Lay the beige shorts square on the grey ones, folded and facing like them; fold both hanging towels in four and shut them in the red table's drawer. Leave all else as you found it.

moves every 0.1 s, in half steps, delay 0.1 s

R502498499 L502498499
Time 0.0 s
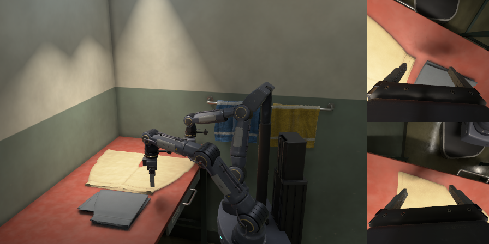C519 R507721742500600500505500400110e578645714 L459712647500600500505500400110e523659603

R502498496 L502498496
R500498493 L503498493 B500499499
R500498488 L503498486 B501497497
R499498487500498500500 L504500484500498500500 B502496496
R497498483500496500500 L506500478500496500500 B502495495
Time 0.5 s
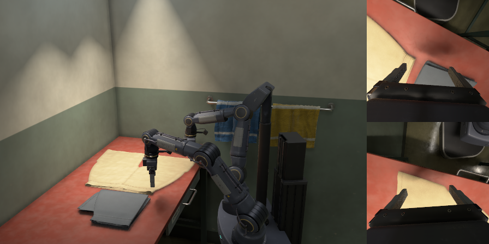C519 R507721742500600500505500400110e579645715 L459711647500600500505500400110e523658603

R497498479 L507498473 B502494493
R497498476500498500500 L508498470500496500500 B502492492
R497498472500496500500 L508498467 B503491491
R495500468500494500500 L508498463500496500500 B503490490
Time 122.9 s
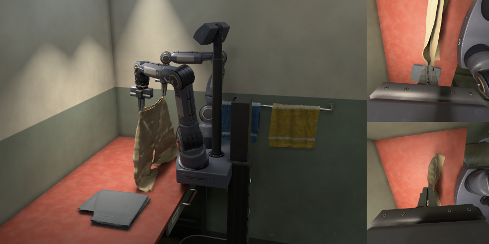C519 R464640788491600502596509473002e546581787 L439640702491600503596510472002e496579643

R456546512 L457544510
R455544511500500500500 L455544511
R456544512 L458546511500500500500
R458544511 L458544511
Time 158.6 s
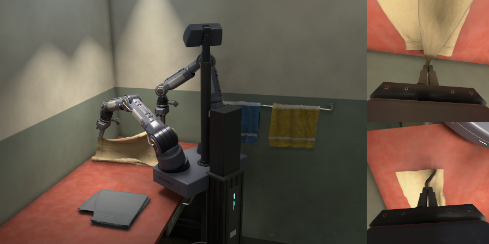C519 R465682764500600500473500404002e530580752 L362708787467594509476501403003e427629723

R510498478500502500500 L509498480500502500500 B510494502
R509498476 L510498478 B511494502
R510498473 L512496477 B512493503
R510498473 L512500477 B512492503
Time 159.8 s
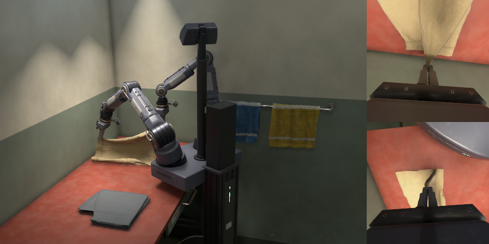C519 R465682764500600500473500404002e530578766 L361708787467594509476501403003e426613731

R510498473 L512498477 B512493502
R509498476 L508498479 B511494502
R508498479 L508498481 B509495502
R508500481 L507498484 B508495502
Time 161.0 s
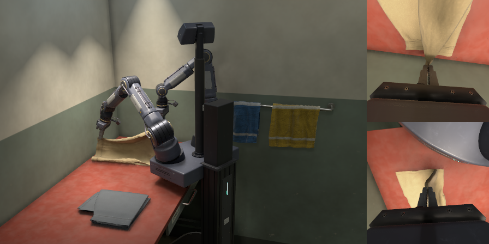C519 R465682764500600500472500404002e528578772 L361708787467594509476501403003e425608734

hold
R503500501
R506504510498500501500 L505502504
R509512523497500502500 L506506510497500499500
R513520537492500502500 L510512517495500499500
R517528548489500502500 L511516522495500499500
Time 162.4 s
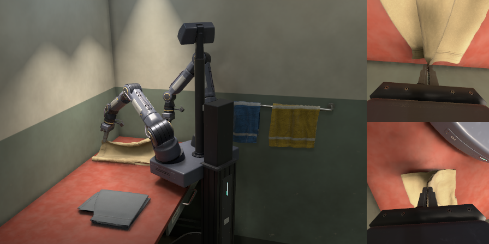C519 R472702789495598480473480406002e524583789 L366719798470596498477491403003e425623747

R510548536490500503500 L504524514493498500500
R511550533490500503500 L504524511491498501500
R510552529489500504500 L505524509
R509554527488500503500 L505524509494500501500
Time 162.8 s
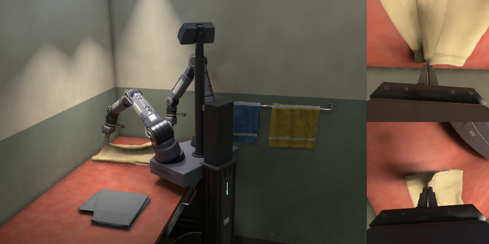C519 R474713797492596472474471408002e519590800 L366724801470595493478486404003e426630751

R506554522489500504500 L504524507
R505556520489500504500 L503526505
R506558518489502504500 L502526503
R505560513489500502500 L502524503
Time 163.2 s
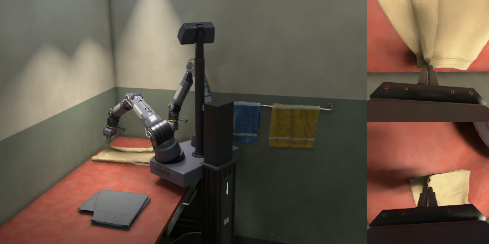C519 R476725801490593464475463411002e516600812 L367730803470595491478484404003e426636753

R503550510490500503500 L504522502
R501534506 L503514501
R501518502497500502500 L501506497
hold
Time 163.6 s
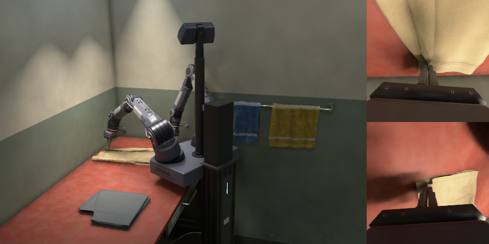C519 R476733803488591459476458413002e515609819 L367733804470595491478484404003e426639754

hold
hold
hold
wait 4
R504498502505500497500 L501498502498498501500
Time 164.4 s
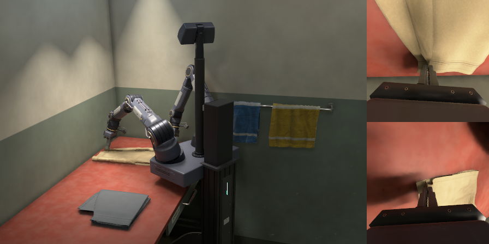C519 R476733803488590459476457413002e515609819 L367733804470595491478484404003e425639754

R506496510510500497500 L502496508494498501500
R509494518516500495500 L503494517490500503500
R510494524520500495500 L505492520488500507500
R509494523519500496500 L506492518490498506500
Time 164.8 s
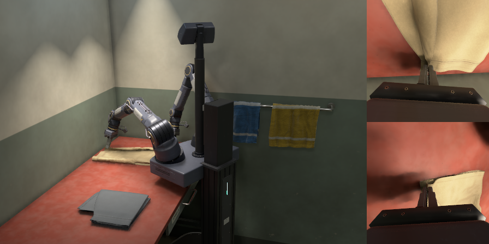C519 R477733807491595469474468409002e512605815 L367732807468593485479477405003e427645756

R508494516514500496500 L505494513493498504500
L501496506497500502500
hold
hold
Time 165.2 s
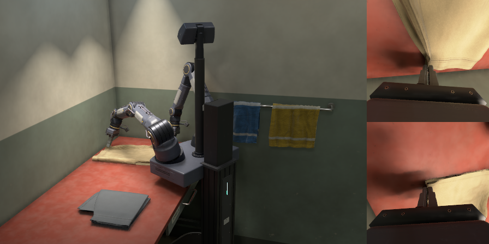C519 R478732809493596475474474407002e511603813 L368731809466592481480474406003e428651758

hold
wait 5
R502498499502500499510 L502496496500500500510
R502498499502500499517 L502496496500500500517
L502496499
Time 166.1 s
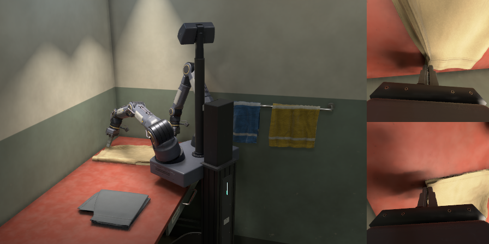C519 R478732809493597475474474407002e511603812 L368731809466592481480474406003e428650758

R499498498500500500528 L502496499500500500527
R499496498
L502496499
hold
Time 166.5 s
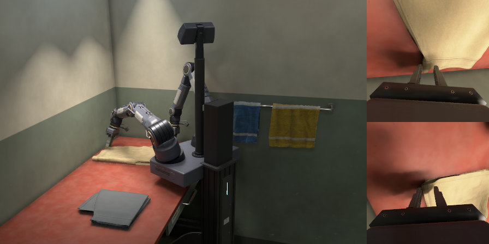C519 R478732810493597475474474407030e511603812 L368731810466592481480474406030e428651758

hold
hold
R502488499504500500500 L502488496504500502500
R502478499508500498503 L505478497508502502504
R502466499511500498500 L510464497511502503500
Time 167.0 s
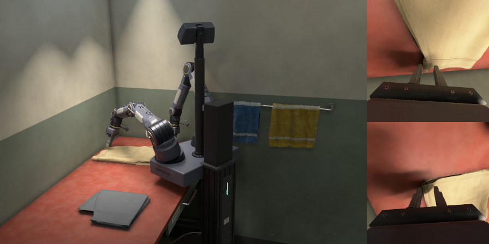C519 R478730810493597477474476407030e511600810 L368729810465592483480475405030e429646758

R503460501514500496504 L512458497514502503505
R501462502512500497500 L512460497512502504500
R500472500510500497500 L510470497509502504500
R500484500 L504484500505502501500
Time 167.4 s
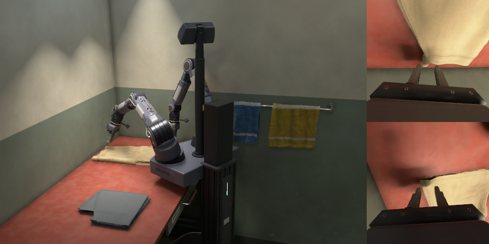C519 R479723810495599485473484405034e512594802 L370722810463592491479483404035e432633755

hold
hold
hold
L502498496
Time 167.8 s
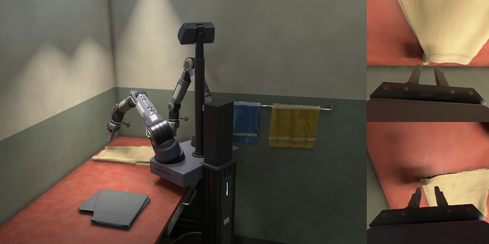C519 R479722810496599486473486405034e512593801 L370721810463592493479484404035e432632755

hold
L501498497
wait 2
R493496500502500499500 L504494488499506498500
R483492499504500500500 L509492476500514496504
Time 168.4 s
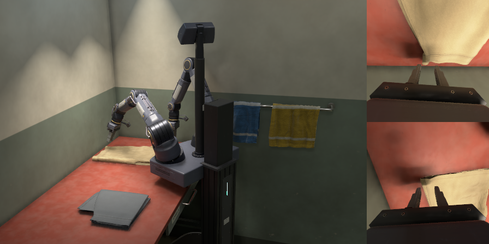C519 R478722810496599486473486405034e511593801 L371721809463593493478484404035e432631755

R471488499506500499500 L517486462500522493500
R465486500506500499503 L522486454497526490507
R461486500506500499500 L524484451496530489500
R461486500506500499500 L524486451496532489500
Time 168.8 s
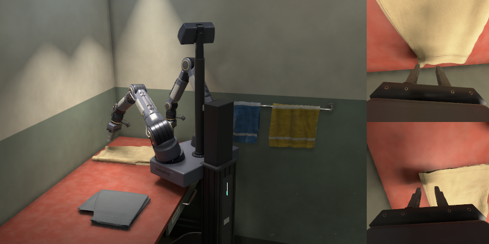C519 R472719811497599490473490404034e507593797 L374718802467594497461484409042e431619747

R461488500506500499500 L524486451498530489500
R462490502506500499505 L528488453498530489505
R462492502506500499500 L528490453497530490500
R462494502508500498500 L528492453497532490503
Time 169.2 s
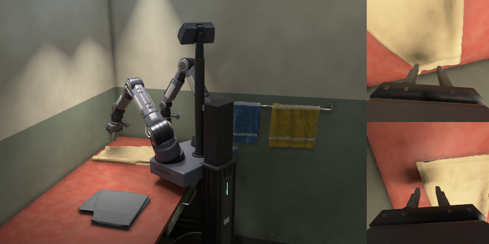C519 R464717811498600495473494404039e502593793 L380716792475597503441486421047e428609738

R462494502508500498500 L529494455496532489500
R462496502506500499500e467510480 L527496456496530489503
R462498502 L530498457497530490500
R463500501503500501503 L530500457496532493500
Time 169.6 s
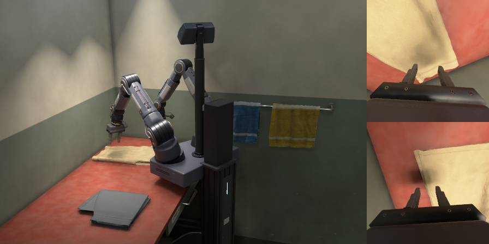C519 R455717812500600499473499404039e495595789 L385715783483598505423490437053e424603729

R464500503 L531500458495532496500
R463500501500500500504 L531500458495532496505
R462502502 L530500461496532493500
R463504501 L529502459494532494503
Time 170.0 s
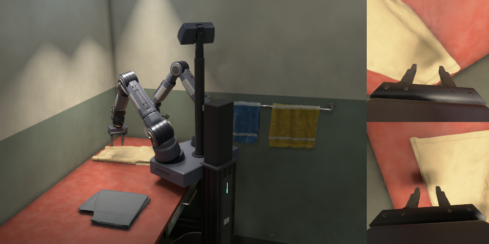C519 R447717813500600500473500404043e491598789 L392715774488599505410491457058e423600721

R464504503 L533504462495532496500
R465504504500500500503 L533504462495530496500
R465506504 L534504463497530495500
R464508503 L534506463497532495505
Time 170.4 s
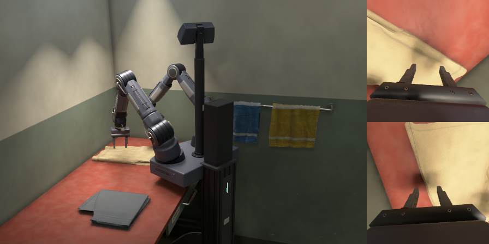C519 R439718814500600500473500404046e486603789 L398716766492600504402493480061e421597715

R464510503 L536508462494532494500
R464510505501500502503 L535508465494532494503
R464512505 L537510464495532496500
R467512503 L536510467495530496500
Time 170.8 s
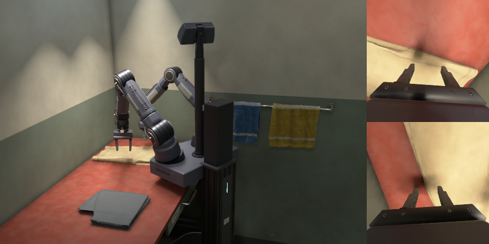C519 R431720815500600500473500404049e481608789 L405718758497600502400497504069e420596711

R474510504 L529508474495524496500
R480508502 L523506479498518497500
R489504502 L513504487499510498500
hold
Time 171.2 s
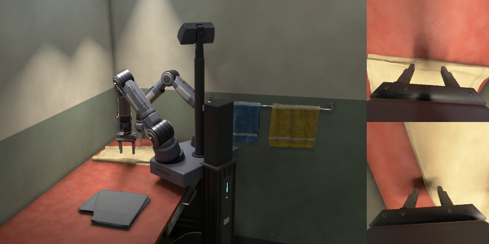C519 R425723815500600500473500404049e478612790 L411720753500600500402500520069e420596710

hold
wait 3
R503498501 L503498501
hold
L503500501
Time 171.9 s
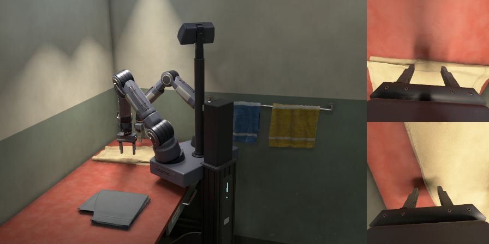C519 R425723816500600500473500404049e478612790 L411720753500600500402500521069e420596710

hold
hold
R503504501498498501500 L501504502
R502512503497496499503 L502510503500500500497
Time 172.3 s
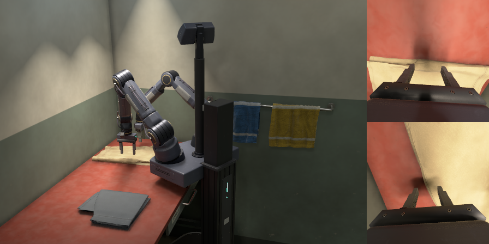C519 R425723816500600500473500404049e478612790 L411721753500600500402500521069e420597711

R503520505496494500500 L503518505
R503524505494494501500 L501524506
R503524505495494503500 L503526505
R503524505497492502504 L502526503500500500496
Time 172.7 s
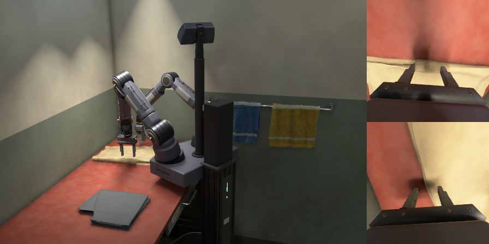C519 R425728817499600496477496403052e477615794 L411726755500600500402500521066e418600715

R501526502494492501500 L502528503
R501524502494492501500 L501528502
R501524502497494502500 L501526502
R502522499497494502500 L502526499
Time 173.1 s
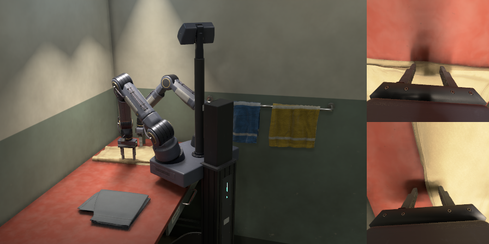C519 R425734818499600492483492402054e477620798 L411732755500600500402500521062e417604719

R502522499 L502526499
R503520501 L502526499501500502497
R502516499 L503520501
R502510499 L502516499
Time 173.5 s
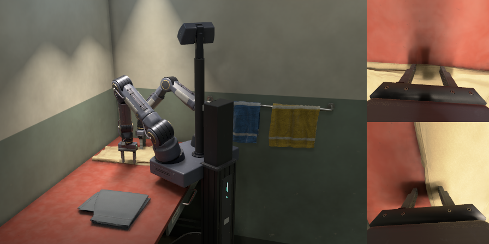C519 R425738818498600491484491402054e476623800 L411737755500600500402500521059e416607723

R502506499
hold
hold
hold
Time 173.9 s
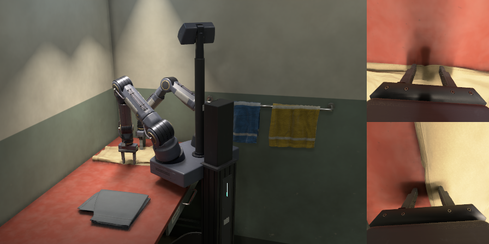C519 R425738818498600492484492402054e476623800 L411738755500600500402500521059e416608724

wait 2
R500504493497500499492
R500504488496500500483
R500504484494500501500
R499504482494500501478
